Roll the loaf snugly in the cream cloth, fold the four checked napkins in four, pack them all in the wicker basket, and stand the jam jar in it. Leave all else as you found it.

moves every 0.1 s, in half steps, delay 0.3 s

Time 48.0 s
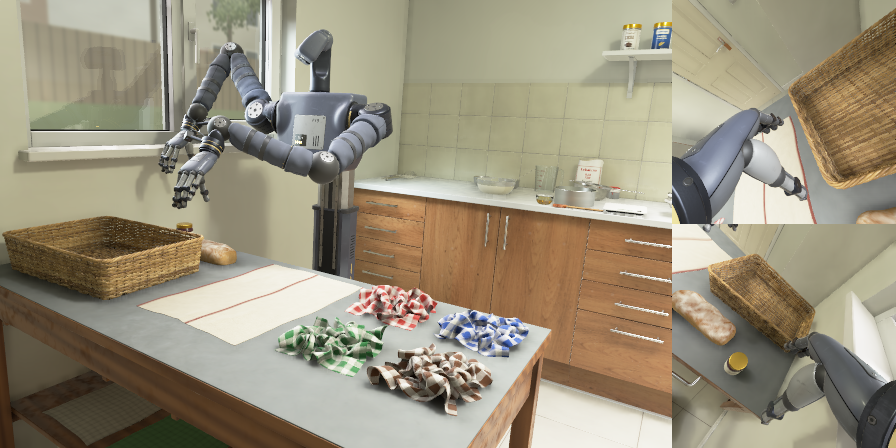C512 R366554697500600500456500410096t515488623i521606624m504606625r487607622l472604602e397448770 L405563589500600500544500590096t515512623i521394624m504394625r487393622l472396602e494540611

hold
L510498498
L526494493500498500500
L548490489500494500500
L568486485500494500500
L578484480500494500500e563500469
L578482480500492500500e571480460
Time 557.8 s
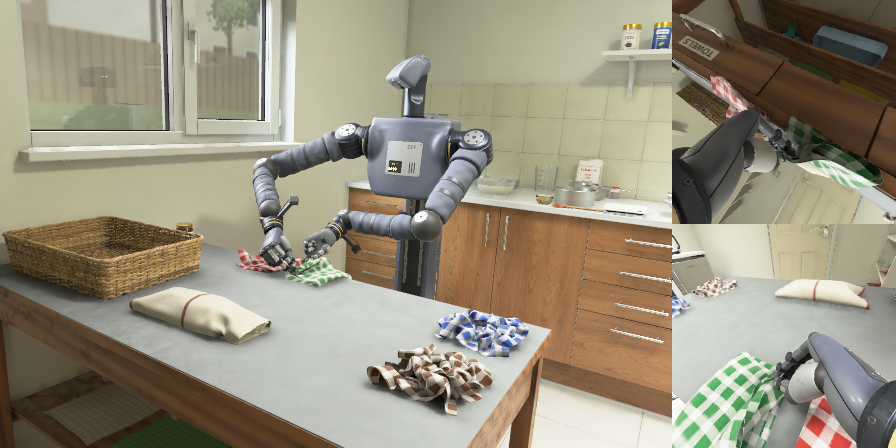C512 R474611599559575470459496409000t516534623i523545624m506544624r490543556l478542551e440555711 L490613623491513401582445486000t505456622i522459622m508445628r490457556l478459551e573581617

L500500500
hold
hold
Rt504532485i495488493m498488491r500500501 Lt514468484i497508495m496523486r500500501
Rt502516494i499502499m500503497r500500503l501498503 Lt511487494i500495500m498509492r500502503l500501501
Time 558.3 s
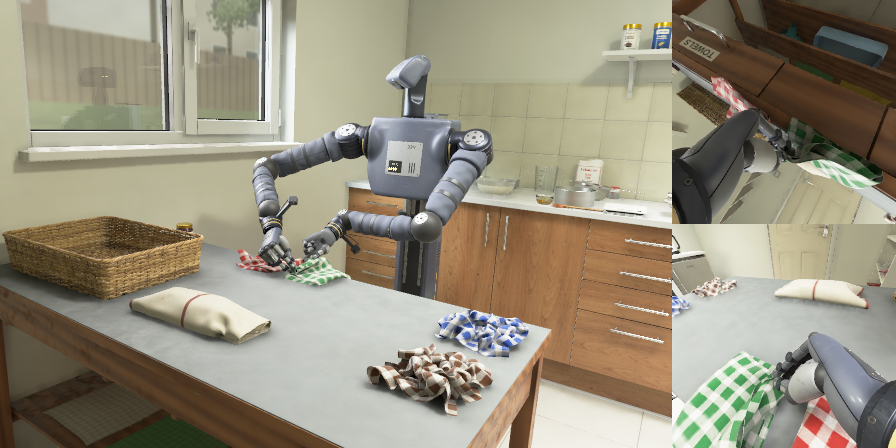C512 R473611600559575470459496409000t516534623i523545624m506544624r490543556l478542551e440554712 L490613623491513401582445485000t505456622i522459622m508445628r490457556l478459551e573582619

Rt500497500i502517502m501519500r500498508l501498506 Lt510509501i503481503m499493496r500501505l501502506
Rt499489502i501519502m500524502r500499506l501498507 Lt509519502i503477503m498489497r500502505l500502505
Rt499485503i500521501m500521502r500499503 Lt509522503i501478502m499489498
Rt499491501i499511500m500509501r500500502l500499503 Lt503513501m499493500r500500502l500500502
Rr500500502 Lt501504500i500494500m500498500r500500502
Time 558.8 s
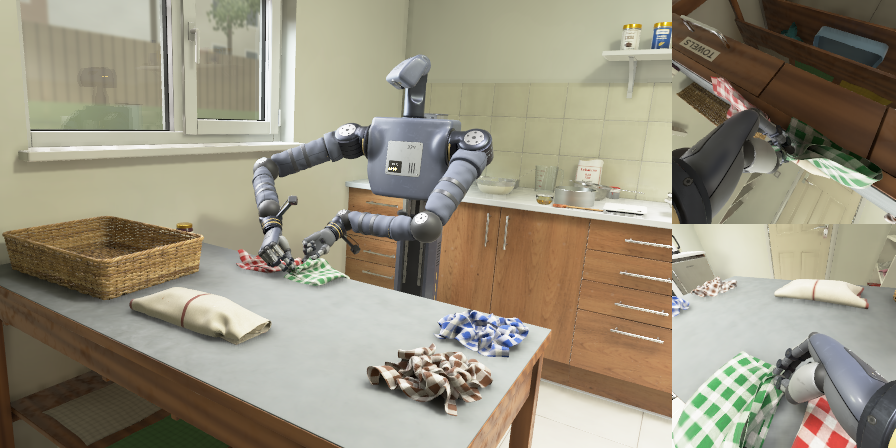C512 R473611600559575470459496409000t516537622i524551624m506551623r490542560l479540554e440554712 L490613623491513401582445485000t508455621i522452623m507442627r490459559l478460553e573582619

Rr500500502 Lt499499500i500495501r500500502l501500502
L500502500500500498500i501496501r500500502
Rr500499501 Li501495501r500500502l501500502
Li501495501
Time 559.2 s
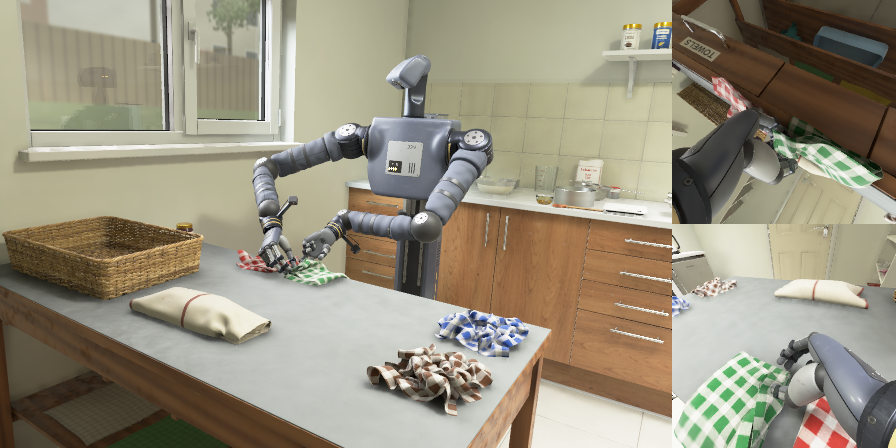C512 R473611600558575470459496409030t515524624i524570625m506570625r490541564l479539559e440554712 L490612624491513401582445485027t516475624i523434624m506432625r490459563l478461557e573582619

Li501495502l500500501
Li501494502
hold
Li502494501
R498498500 L502502504t500502500i502491501m500498500
R492492502 L504500512e504512512
R486482504 L511498524i502491501e509522524
R482474508 L515496536500498500500e513528532
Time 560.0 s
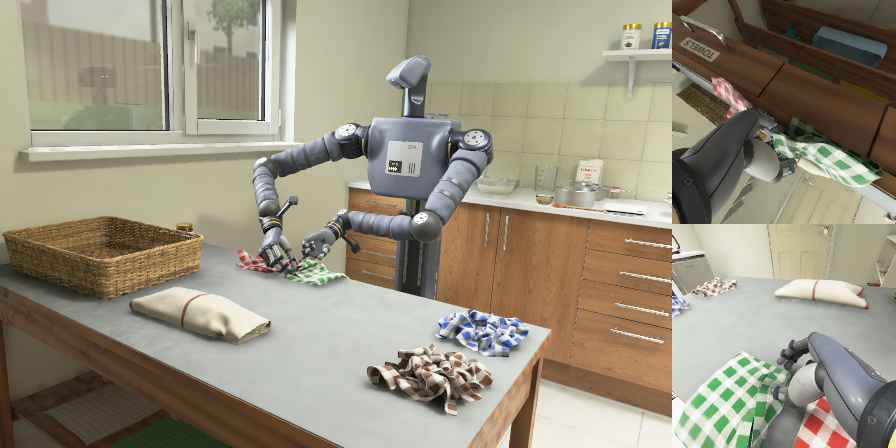C512 R473611600558575470459496409030t515524624i524570625m507570625r490540566l479539559e440554712 L490612624491513401582444485026t515474624i523434625m506432625r490459566l479461560e573582619

R482470508t500495500i500505500m500505500 L519492536500498504500t500505500i500495499m500495500e519530534
R482472506502500504500 L521486528504500508500i499499499e527532525
R484472504502498510500 L522482512510500514500i499501499e538530515
R486472502500496514500i500501500 L522478498514500520500i499502500e548530509
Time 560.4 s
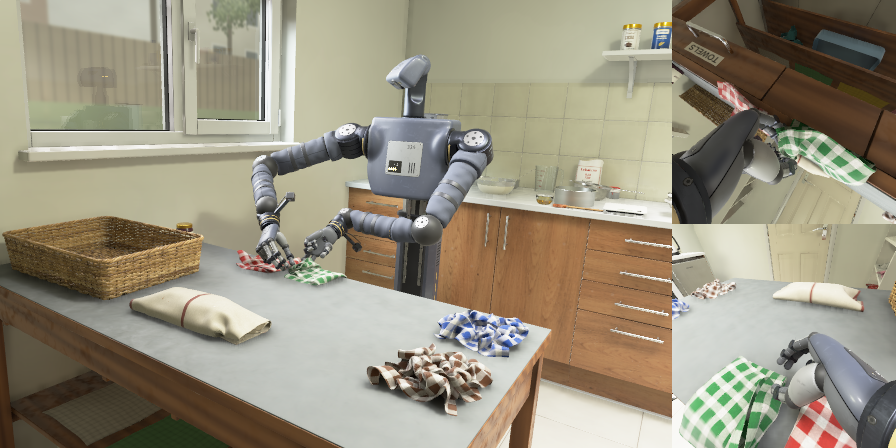C512 R471609600558575470459496409030t515524624i524570625m507570625r490540566l479539559e439552713 L491612627491513401582444485033t515476624i525426626m506430625r490459566l479461560e575586623

R486472502500496516500 L522476492515500524500e550524501
R488474502500498516500 L522476492517500526500
R488474502500498514500 L522476492517500526500
R488474502500496516500 L522476490517500526500
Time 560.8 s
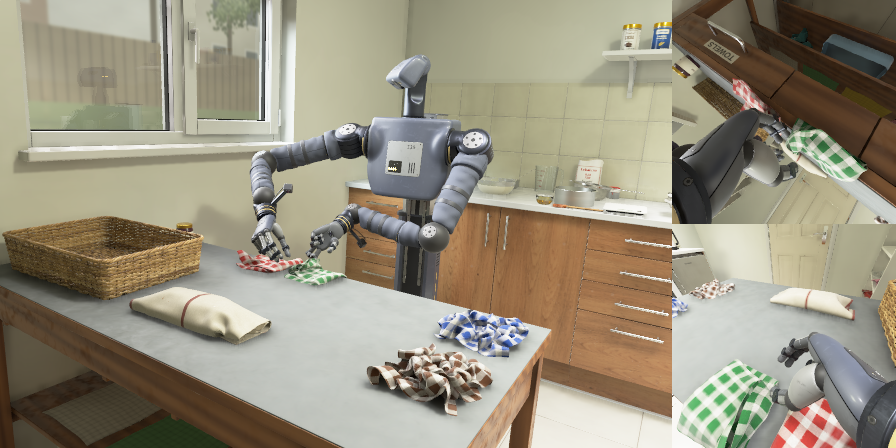C512 R467602602554579471460494408040t515519624i524574625m507575625r490540566l479539559e437548715 L496609632490519402587453482040t515480624i524425625m506426625r490459566l479461560e583592627

R488474502500496516500 L522478490517498526500
R488472502500496516500 L522478492517498526500
R488474502500496516500t500495500i500505500m500505500 L522478490517500526500t500505500i500496500m500495500
R492480502500498516500 L526478483517498524500
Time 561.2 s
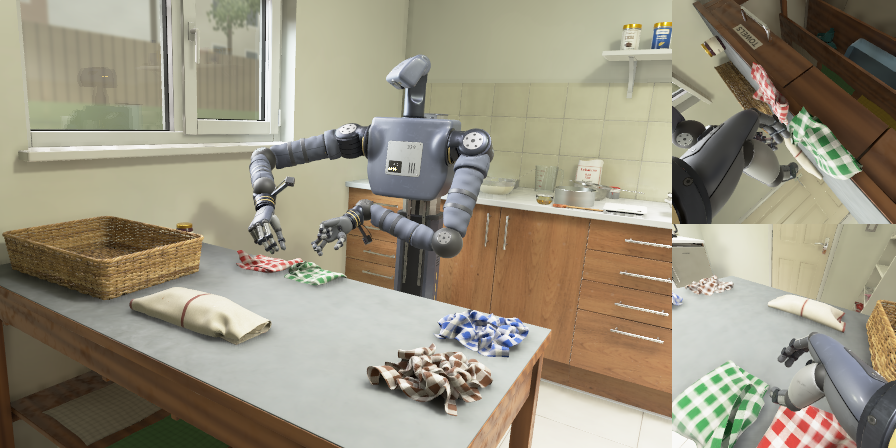C512 R463597603545585473463490408040t515519624i524574625m507575625r490540566l479539559e437545716 L501604630485529406594473477040t515480624i524425625m506426625r490459566l479461560e593595624

R496484502502498516500 L529480475516494522500i500496500
R498488502502498514500 L531482471518492522500e546498483
R500490502502498514500 L533482467518492520500
R498492502502500516500 L535482465516492520500
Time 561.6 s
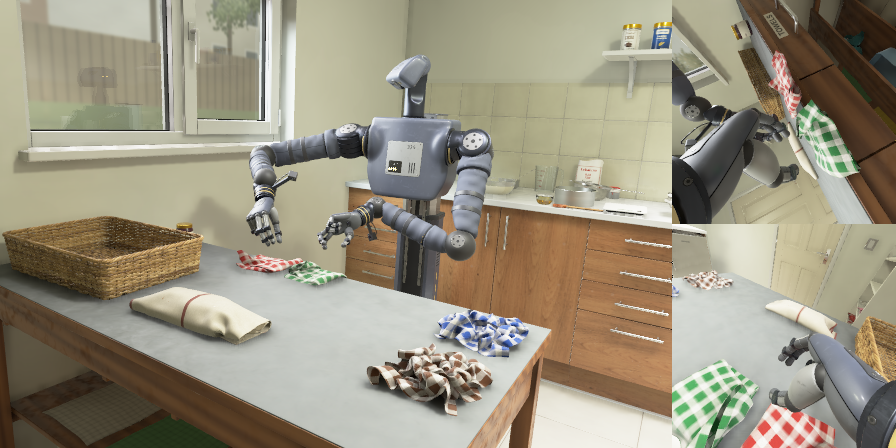C512 R461592603535590474467486407047t514516624i524578625m507578626r490540566l479539559e436543717 L505599627480538410597494476047t515484624i524422625m506422625r490459566l479461560e602596621

R498492502500500516500 L535484467518490520500
R500492502500498516500 L535482467518490520500
R500492502502498516500 L533482467518492520500
R500492502502498516500e498490494 L533484465518492520500
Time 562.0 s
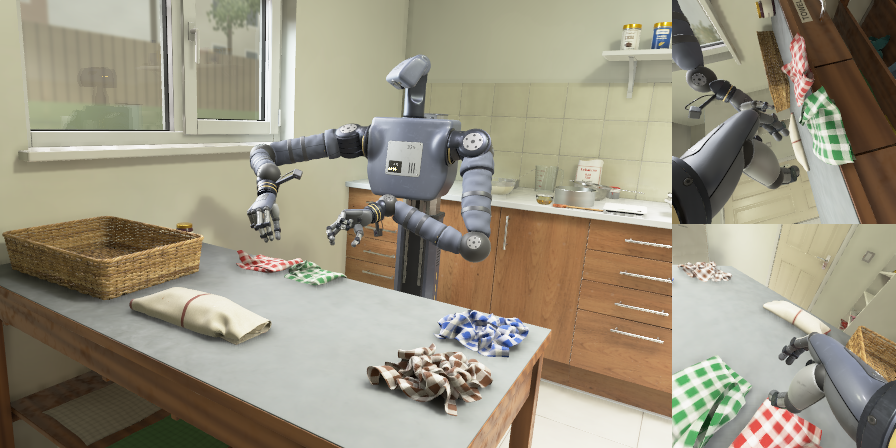C512 R460590604525594476469484406050t514514624i524579625m507580626r490540566l479539559e436542716 L512596621478547414598512482049t515485624i524421625m506421625r490459566l479461560e613595618

R500492500500498514500 L535484465516490520500
R500492502500500514500 L535484467516490520500e552486491
R500492502502500514500 L529484471516492518500e544488491
R500494502502500512500 L523488475512494514500e536490495
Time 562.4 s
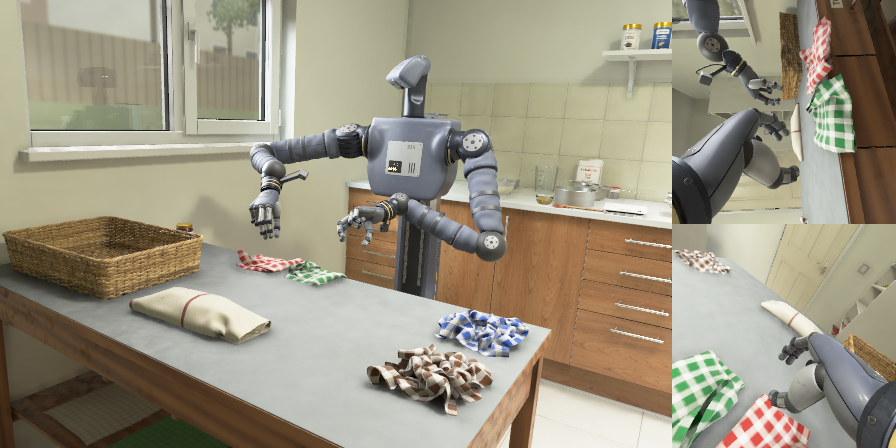C512 R459588604514596477473481406050t514514624i524579625m507580626r490540566l479539559e436541716 L520592614476556421595529492049t515485624i524421625m506421625r490459566l479461560e624594617

R500498500 L516494486508496510500
R500498500500498502500
hold
hold
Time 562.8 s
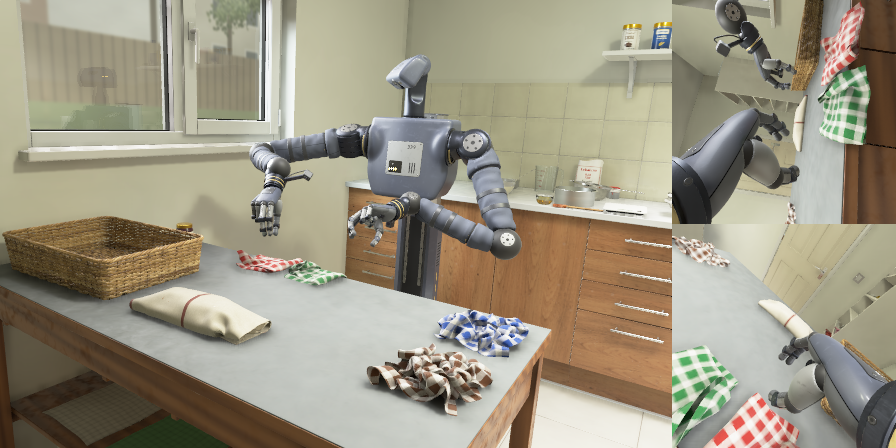C512 R459586604505597478474480405050t514514624i524579625m507580626r490540566l479539559e436540715 L526590608473561425592540500050t515485624i524421625m506421625r490459566l479461560e633591615

hold
B500500502
B500500507
B500500514
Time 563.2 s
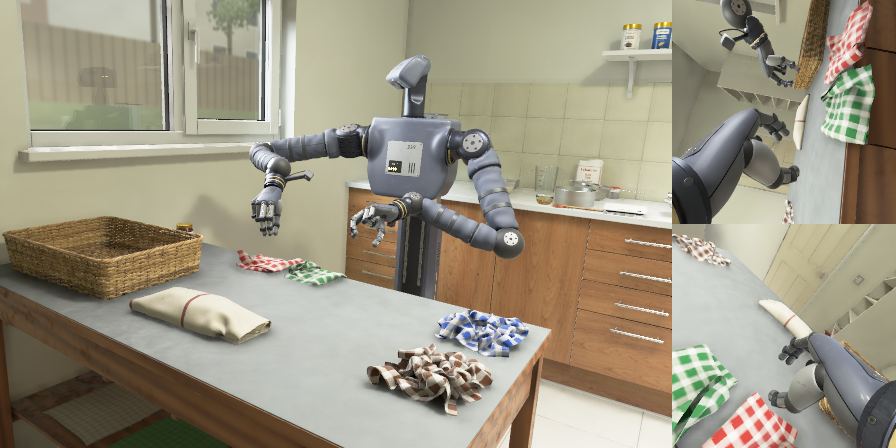C512 R459586605504597478476480405050t514514624i524579625m507580626r490540566l479539559e435540715 L527589607472562427590543503050t515485624i524421625m506421625r490459566l479461560e635591615

B500500522
R502500498 L502498498 B500500530
B500500537
L502500498 B500500543
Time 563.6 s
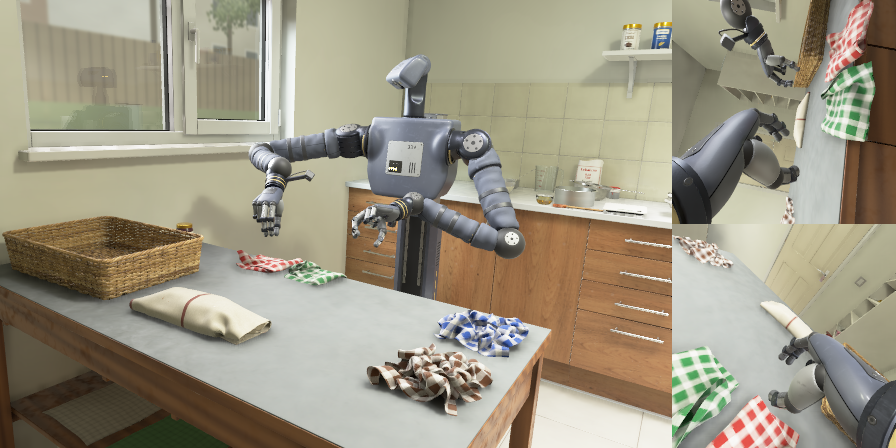C512 R460586602504597478477479405050t514514624i524579625m507580626r490540566l479539559e435540712 L529589606474562426590543504050t515485624i524421625m506421625r490459566l479461560e636591617

R502500500 B500500549
B500500555
B500500560
R502500498 B500500565
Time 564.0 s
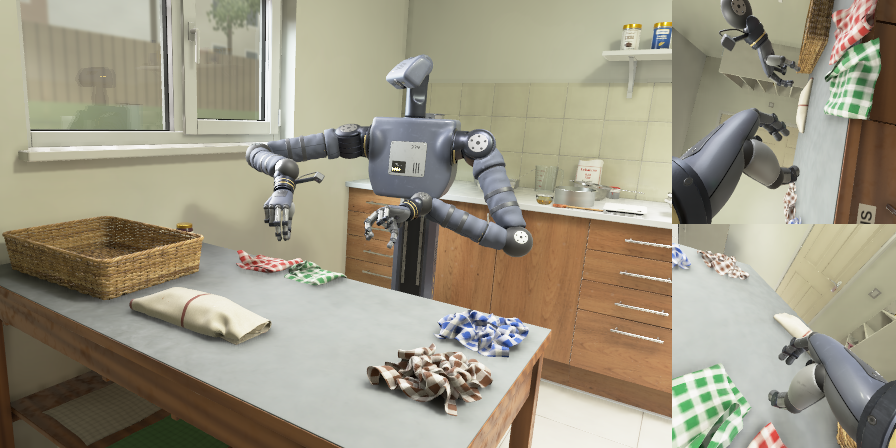C512 R472586591506597479488480403050t514514624i524579625m507580626r490540566l479539559e435540697 L539589602482562424589543514050t515485624i524421625m506421625r490459566l479461560e645591624

B500500570
B500500574
B501500578
L502500502 B501500580
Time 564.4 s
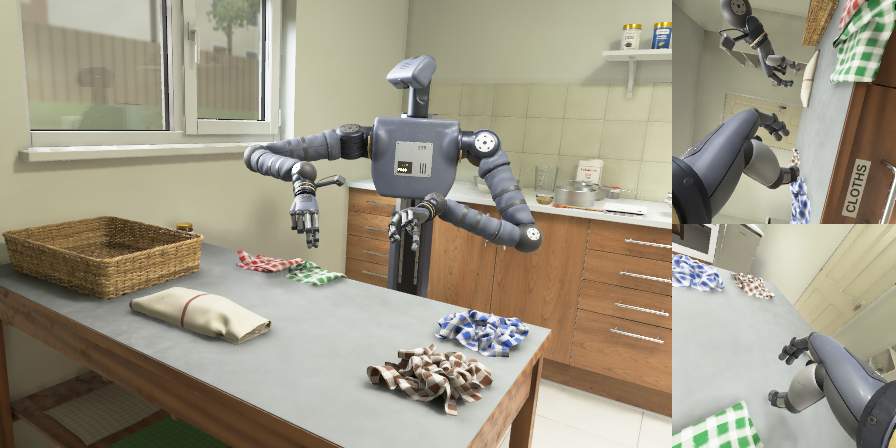C512 R493586574510597480505480402050t514514624i524579625m507580626r490540566l479539559e438540672 L558589597496562422585543529050t515485624i524421625m506421625r490459566l479461560e658591637

B500500583
B500500584
R502498502 B500500585
B500500585
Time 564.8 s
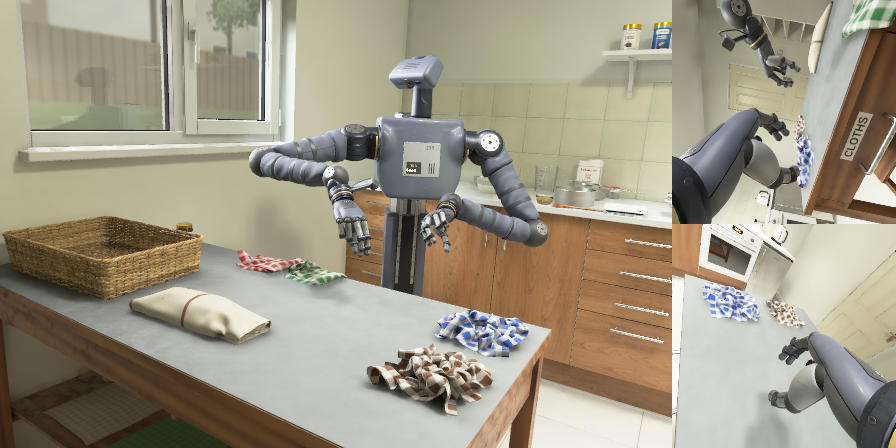C512 R525586559514597483527480406050t514514624i524579625m507580626r490540566l479539559e449540641 L582589596514562423576543548050t515485624i524421625m506421625r490459566l479461560e671591658

B500500584
B500500583
B500500581
B501500579
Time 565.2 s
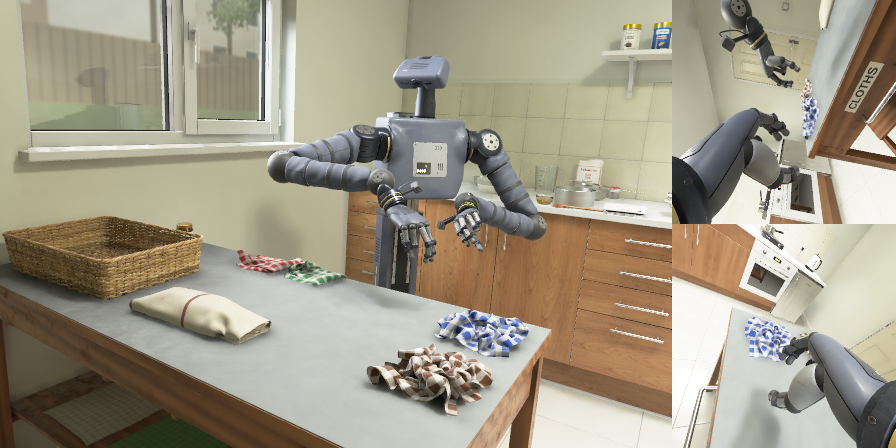C512 R558586551518597487548480414050t514514624i524579625m507580626r490540566l479539559e468540612 L606589600530562428564543564050t515485624i524421625m506421625r490459566l479461560e679591684

B501500575
B500500572
R498500500 B500500567
B500500562
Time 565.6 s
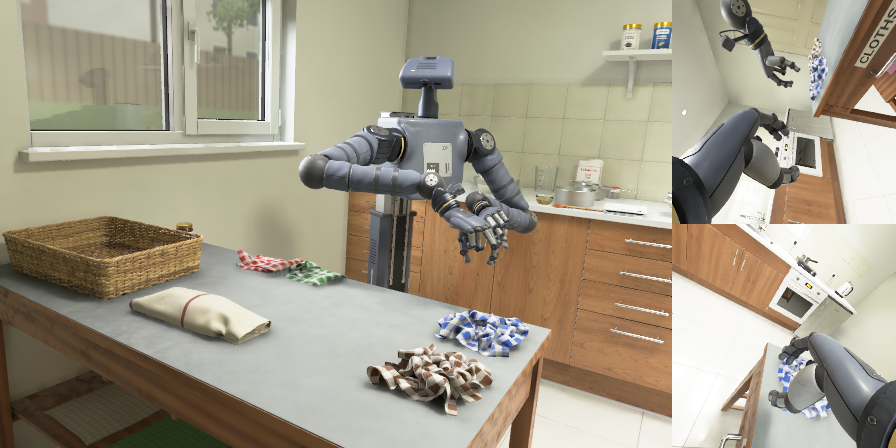C512 R600586553521598492569480431050t514514624i524579625m507580626r490540566l479539559e493540588 L632589613549562439544543579050t515485624i524421625m506421625r490459566l479461560e680591710

B500500556
L500500498 B500500551
B500500545
R498500500 B500500538
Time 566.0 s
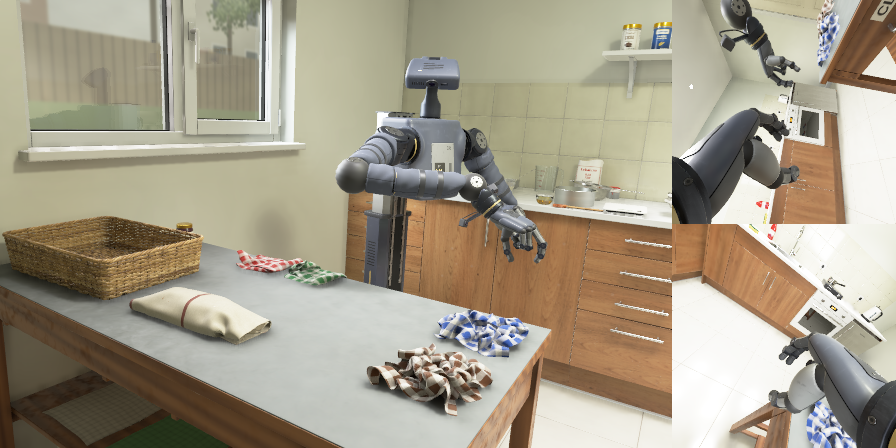C512 R629586561522598496582480446050t514514624i524579625m507580626r490540566l479539559e518540574 L649589626560562450527543586050t515485624i524421625m506421625r490459566l479461560e676591731

L498498500 B500500531
B500500524
R498498498 B500500516
L498500498 B500500509
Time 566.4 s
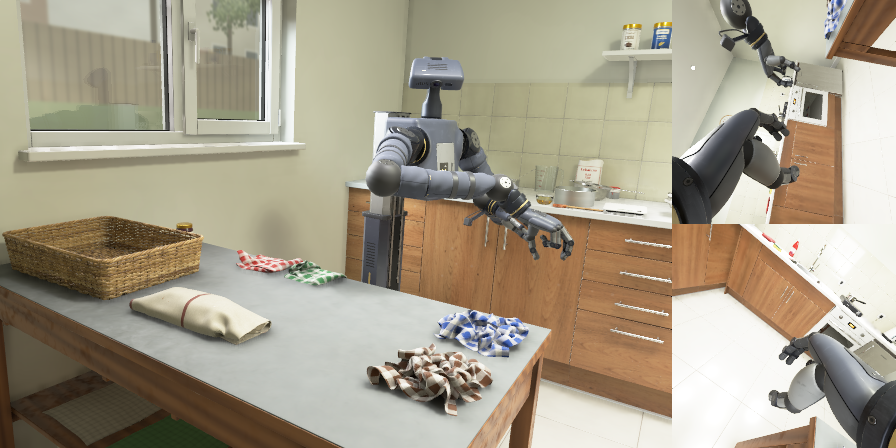C512 R648586570522598499588480458050t514514624i524579625m507580626r490540566l479539559e536540568 L659589637567562459515543589050t515485624i524421625m506421625r490459566l479461560e671591745

B503500503
R498500500 L500500500 B513500500
B528500499
B542500500
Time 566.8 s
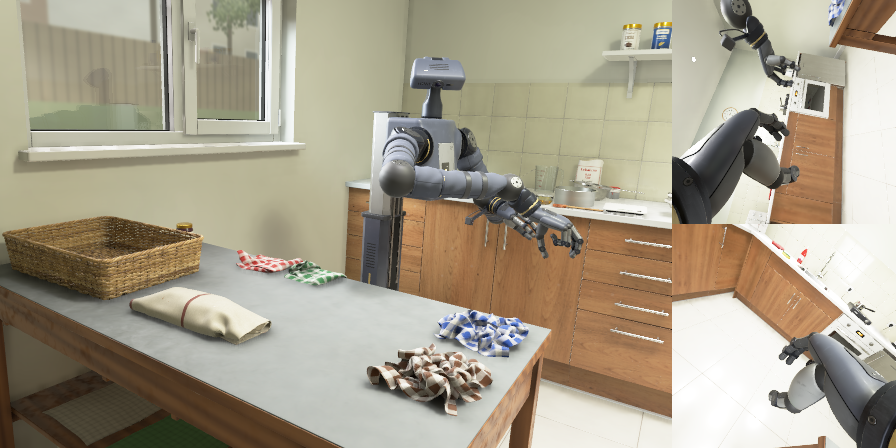C512 R655586574522598501591480463050t514514624i524579625m507580626r490540566l479539559e543540566 L662589642569562463510543590050t515485624i524421625m506421625r490459566l479461560e668591750

B552500501
B557500501
B558500501
B553500501
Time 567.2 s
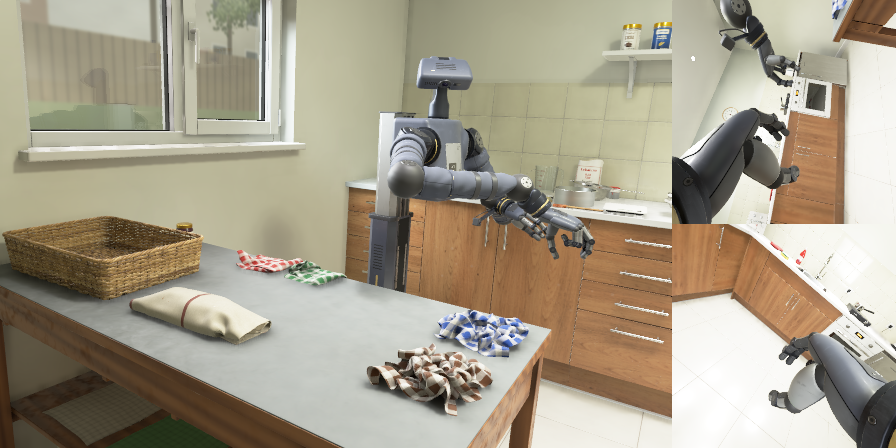C512 R662586568523597500590479463050t514514624i524579625m507580626r490540566l479539559e551540560 L670589636569562462510543590050t515485624i524421625m506421625r490459566l479461560e677591743

B543500501
B530500500
B515500500
B504500497
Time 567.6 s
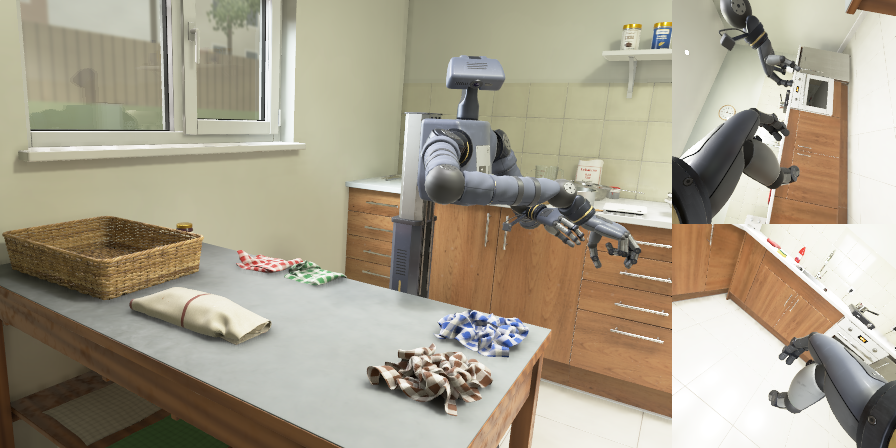C512 R683586553522598501591480463050t514514624i524579625m507580626r490540566l479539559e571540545 L690589621569562463510543590050t515485624i524421625m506421625r490459566l479461560e696591729

B499500489
B499500478
B500500468
R500502496500502500500 L500502496 B500500459
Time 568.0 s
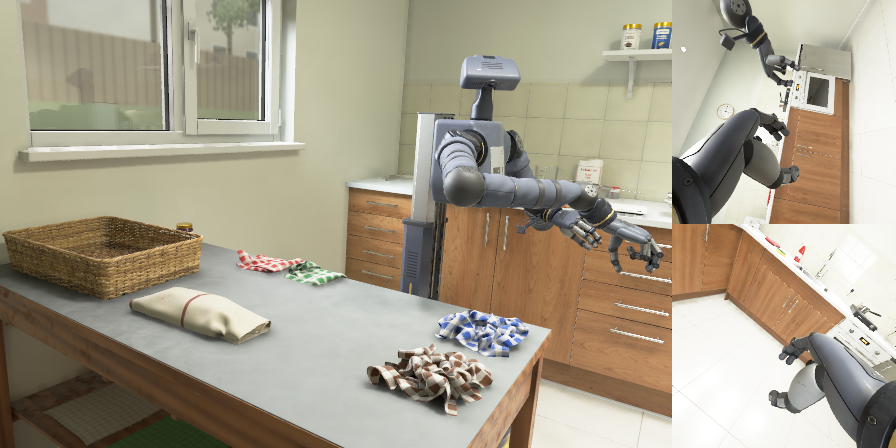C512 R690586548522598501591480463050t514514624i524579625m507580626r490540566l479539559e578540541 L697589616569562463510543590050t515485624i524421625m506421625r490459566l479461560e703591724

B500500451
R496498500 B500500444
L498498500 B500500438
B500500432
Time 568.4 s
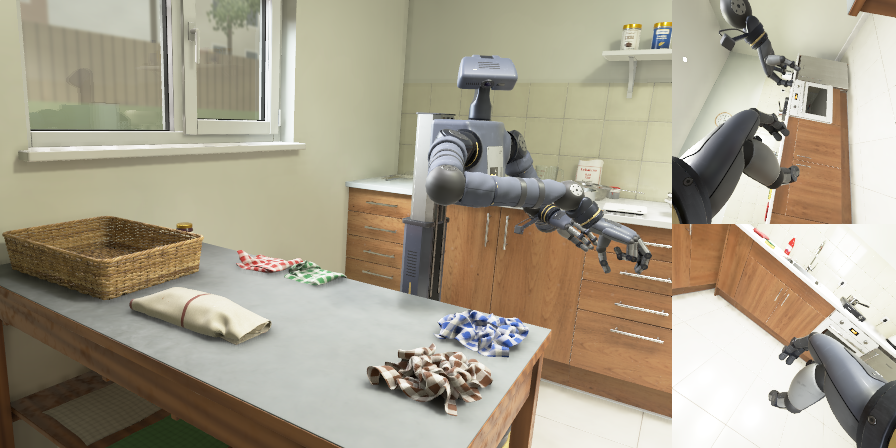C512 R679586542522598499587480455050t514514624i524579625m507580626r490540566l479539559e566540544 L691589609565562457517543589050t515485624i524421625m506421625r490459566l479461560e707591716

B500500426
R498500500 B500500422
L498500500500502500500 B500500420
B500500419
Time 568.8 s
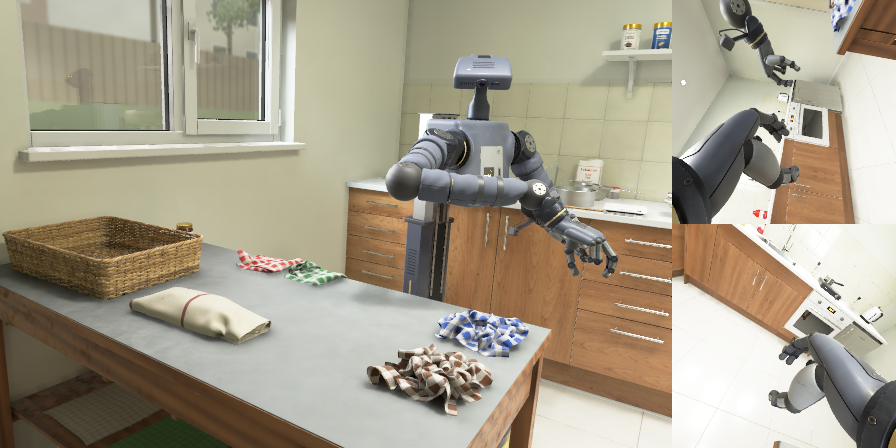C512 R652586532522597494577479440050t514514624i524579625m507580626r490540566l479539559e542540554 L677589595556562446533543584050t515485624i524421625m506421625r490459566l479461560e712591698

B500500418
B500500419
B500500421
B500500425
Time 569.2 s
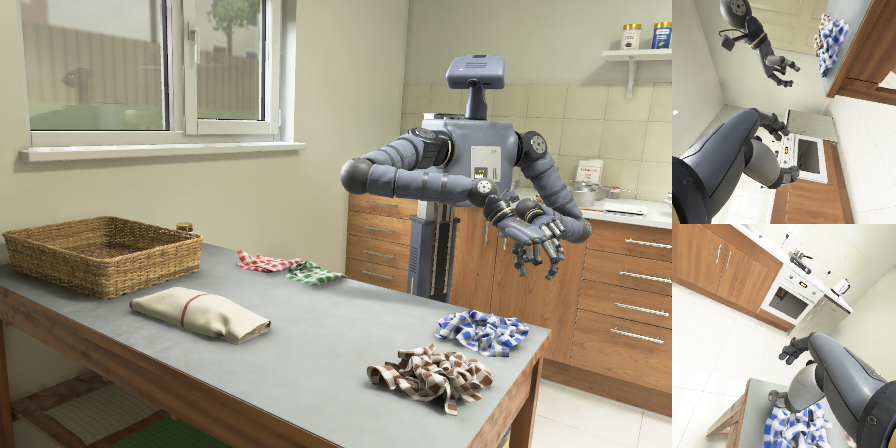C512 R621586526520597490563479425050t514514624i524579625m507580626r490540566l479539559e515540574 L659589583544562435551543575050t515485624i524421625m506421625r490459566l479461560e715591673

B500500429
B500500435
R502500500 B500500441
B500500448
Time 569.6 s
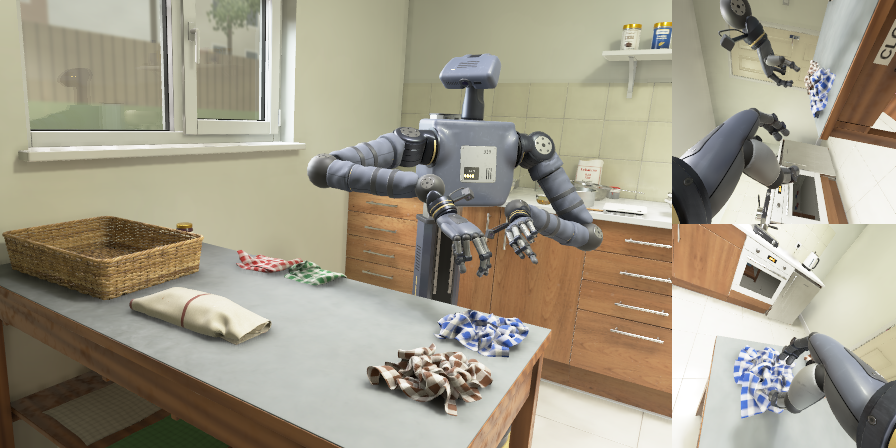C512 R581586528517597485540479411050t514514624i524579625m507580626r490540566l479539559e493540599 L632589573525562426569543559050t515485624i524421625m506421625r490459566l479461560e711591648

B500500456
R502500500 L502500500 B500500465
B500500475
L504500500 B500500485
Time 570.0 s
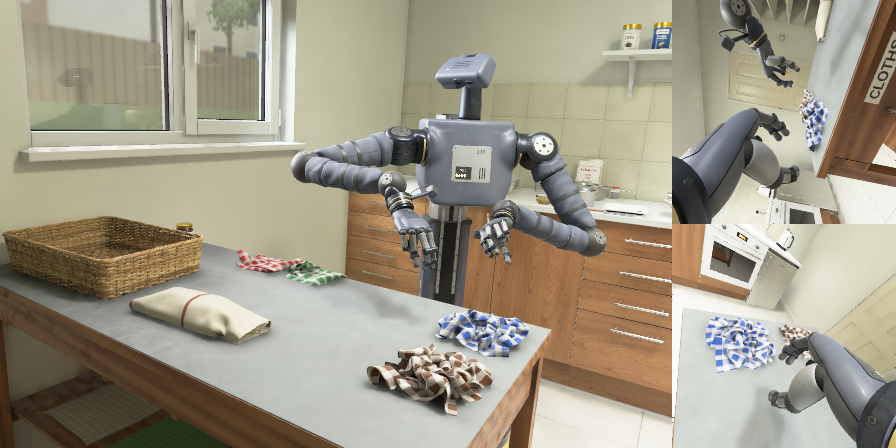C512 R554586536514597482524479405050t514514624i524579625m507580626r490540566l479539559e481540621 L613589570511562422578543545050t515485624i524421625m506421625r490459566l479461560e704591630

R504500498 L504500500500498500500 B500500494
hold
hold
hold
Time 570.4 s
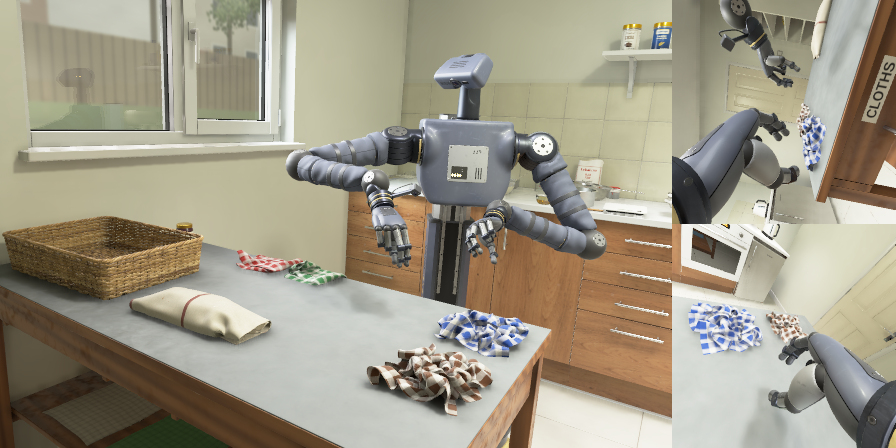C512 R543586540512597481516479403050t514514624i524579625m507580626r490540566l479539559e477540632 L605589570505562422581543539050t515485624i524421625m506421625r490459566l479461560e700591622

hold
R508502502500502500500 L506500486504500502500
R518504502498504502500 L511500466510500504500
R528506501498508502500 L519502446518502506500
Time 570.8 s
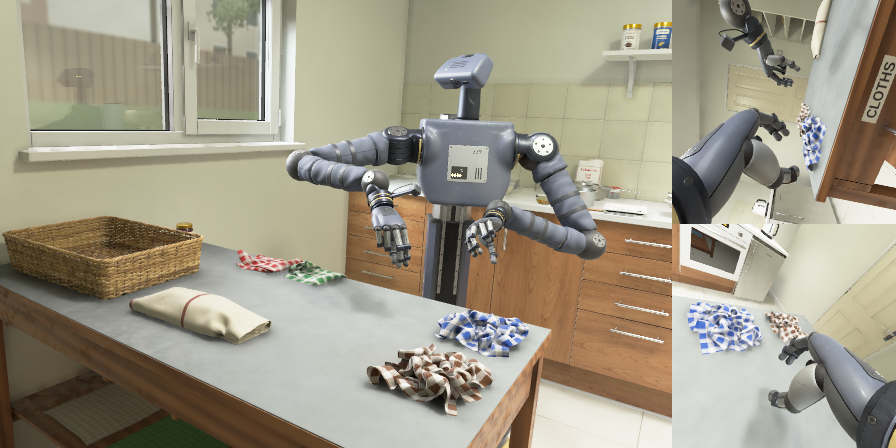C512 R543586540512597481516479403050t514514624i524579625m507580626r490540566l479539559e477540631 L605589570505562422581543539050t515485624i524421625m506421625r490459566l479461560e700591622

R532508501498510502500 L524504431522502508500
R536508503498510502500 L526504425524500509500
R538506505498510504500 L526502425526500509500
R536508505498510504500 L526502425524502509500e527450461
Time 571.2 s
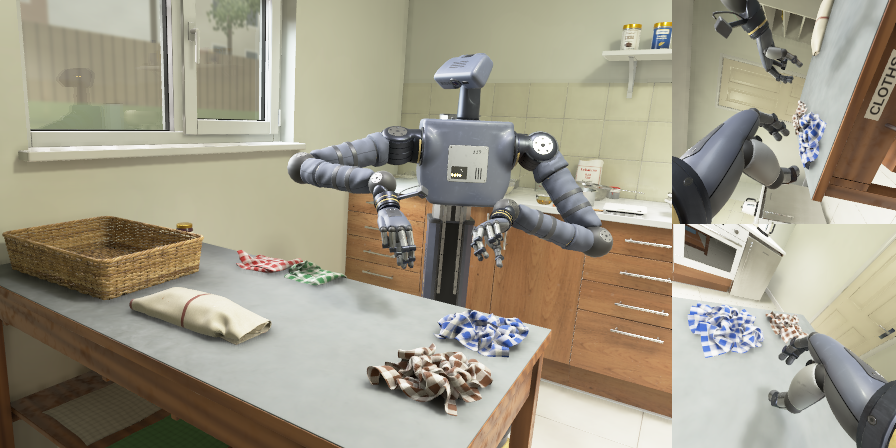C512 R546587541511597480513479403050t514514624i524579625m507580626r490540566l479539559e479542629 L607590564503568426581542542050t515485624i524421625m506421625r490459566l479461560e702588619

R536508503498508502500 L526502425524502509500
R536508503498510502500 L526504425524502509500
R538508503498510504500 L524502425524502509500
R538510505498510504500 L526502425524500509500
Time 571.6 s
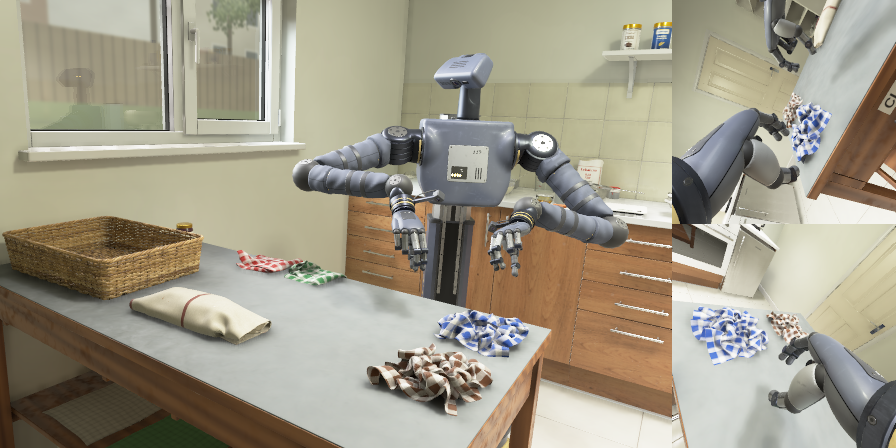C512 R554589541507597478506477403050t514514624i524579625m507580626r490540566l479539559e483547623 L612591548498580440578539549050t515485624i524421625m506421625r490459566l479461560e708579611

R538510505500510502500 L526504427524500511500
R536508505500510502500e531514467 L526506427524502511500
R536508503498510504500 L526504425524502509500
R538508503498508504500 L524502425524502509500
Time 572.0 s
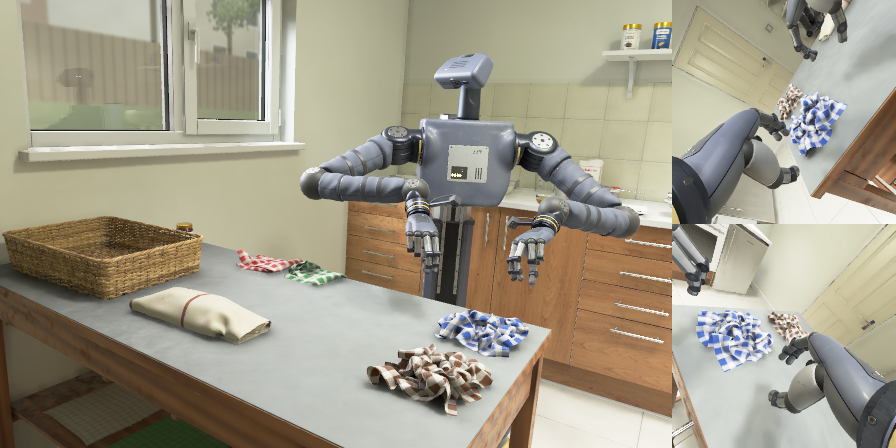C512 R562591542503597476499476403050t514514624i524579625m507580626r490540566l479539559e489552617 L617592532492589456576534555050t515485624i524421625m506421625r490459566l479461560e710569604

R536510503498508502500 L522504429524502509500
R528506503498508502500 L521502442520500508500
R520504504498506502500 L513500460514500506500
R510502502 L508500480
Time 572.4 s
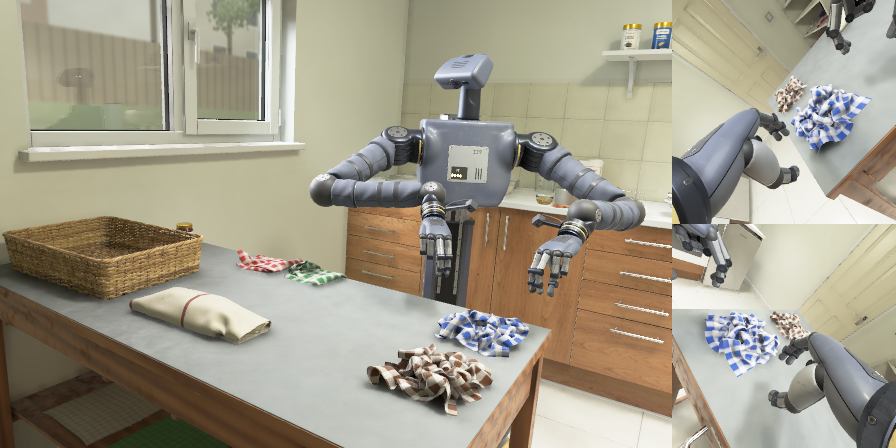C512 R571593543499597475492475403050t514514624i524579625m507580626r490540566l479539559e497556610 L623593515483595475574529560050t515485624i524421625m506421625r490459566l479461560e709561596

hold
hold
hold
R502502496500498500500 L496506506496500504500
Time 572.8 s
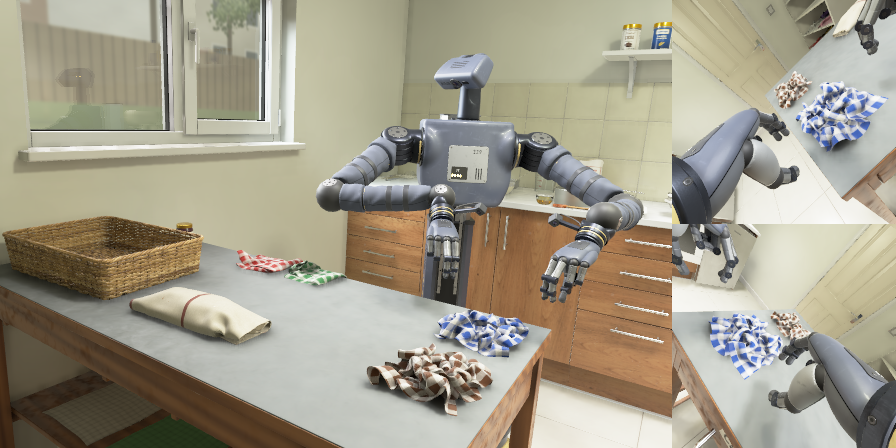C512 R574594543497597474489474404050t514514624i524579625m507580626r490540566l479539559e502559607 L626594508480597483574526563050t515485624i524421625m506421625r490459566l479461560e704559591

R504504490498496500500 L490510512494502508500
R506506486498492500500 L486516520490502514500
R506508484496490500500 L483520524484502518500
R506510480494490500500 L479524528484502518500
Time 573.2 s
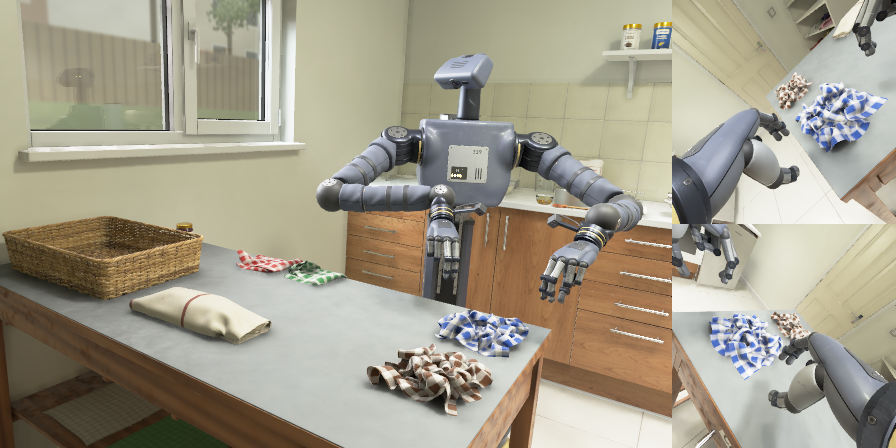C512 R575594543497596474490474404050t514514624i524579625m507580626r490540566l479539559e502559607 L625594509478596482573529562050t515485624i524421625m506421625r490459566l479461560e704559592

R508510480494488500500 L479522530484502520500
R508510480496488500500 L479524530484504520500
R506510480496490500500 L481524528484504520500
R506510480496490500500 L479522528484504520500
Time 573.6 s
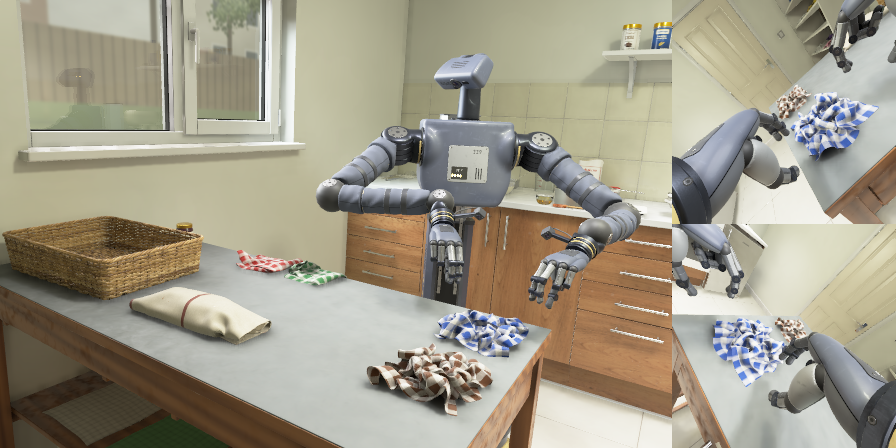C512 R576596539499596471497471404050t514514624i524579625m507580626r490540566l479539559e502559607 L621598513466590473570544557050t515485624i524421625m506421625r490459566l479461560e707566598

R508510480496488500500e498494498 L479524526484502518500
R508512480496490500500 L478524518486500514500
R508512478496494500500 L480522510490500510500
R508516478 L482520498496502506500
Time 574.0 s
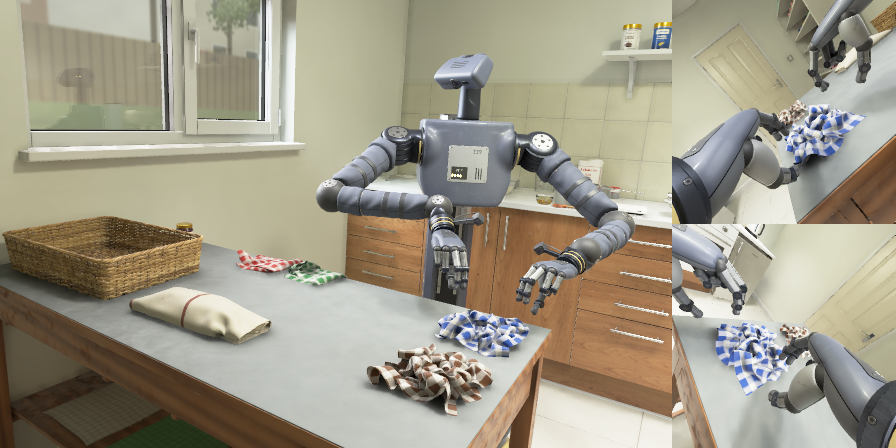C512 R578598534501595468505468405050t514514624i524579625m507580626r490540566l479539559e502559607 L616603519452580464563560549050t515485624i524421625m506421625r490459566l479461560e708573605

R508516478 L484520490
R508516480 L484516486
R506514482 L484510484
R504512488 L484504484
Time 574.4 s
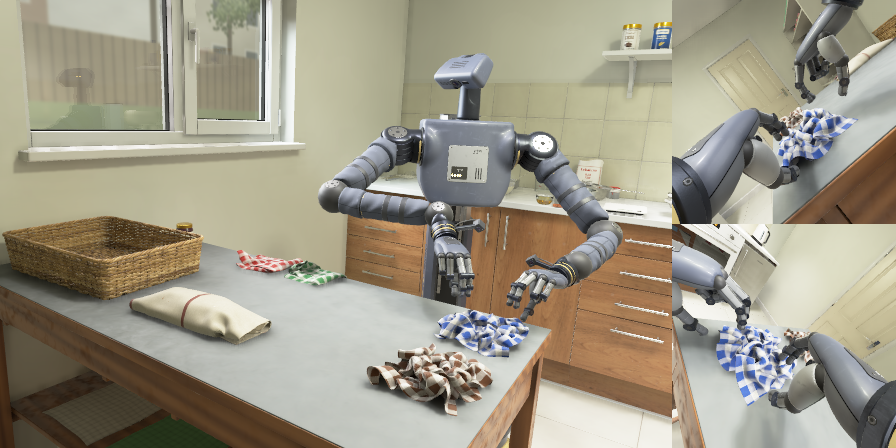C512 R579601529502594466509466406050t514514624i524579625m507580626r490540566l479539559e503559606 L612607520447574460559567545050t515485624i524421625m506421625r490459566l479461560e704581610

R504510492 L484502482
R502512492 L484500482
R502512492 L486500482e482496484
R502510494 L488500486e486494486
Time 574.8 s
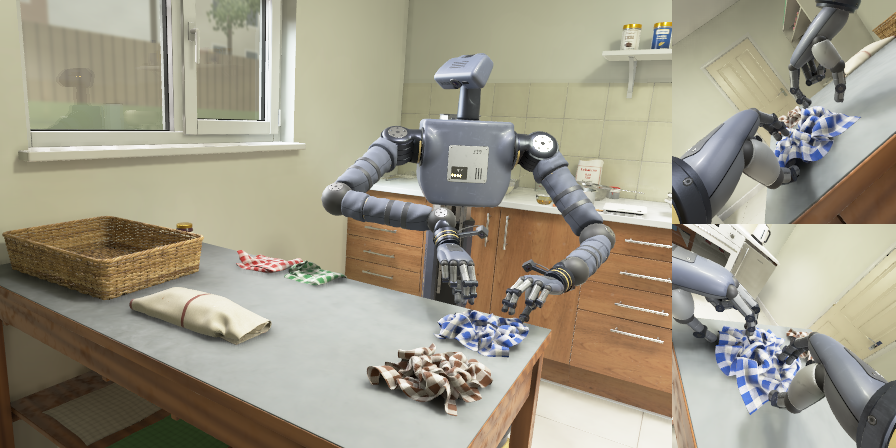C512 R580604526502594466509466406050t514514624i524579625m507580626r490540566l479539559e506561605 L609610518447575460559567545050t515485624i524421625m506421625r490459566l479461560e698584609

R502506496 L492500490
L496500496
hold
hold
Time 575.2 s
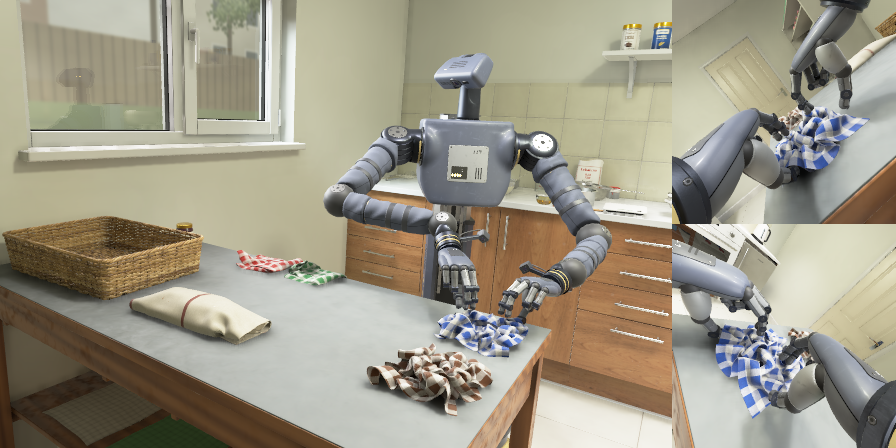C512 R581606524503594466509466406050t514514624i524579625m507580626r490540566l479539559e507562604 L605610514447575460559567545050t515485624i524421625m506421625r490459566l479461560e694583606

hold
L500498500
L502496498
L504492496
L506490496
L504488498
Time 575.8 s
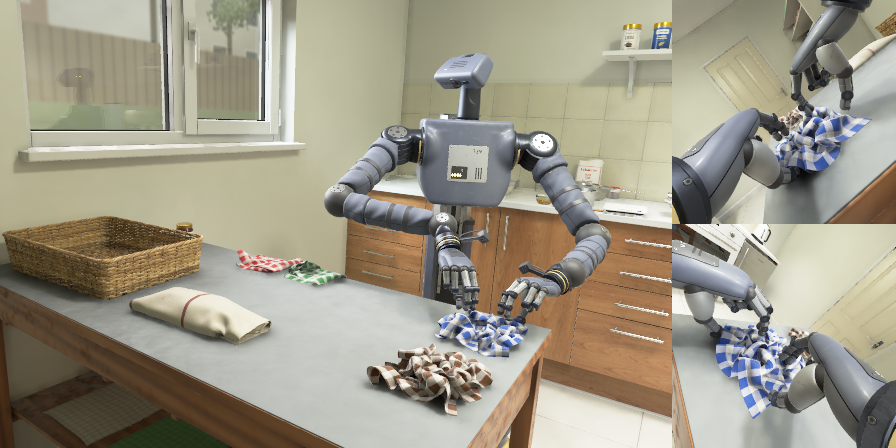C512 R581607524503594466509466406050t514514624i524579625m507580626r490540566l479539559e508562604 L605609513447575460559567545050t515485624i524421625m506421625r490459566l479461560e693583605

L504488496
L506488496
L506490496
L506490496
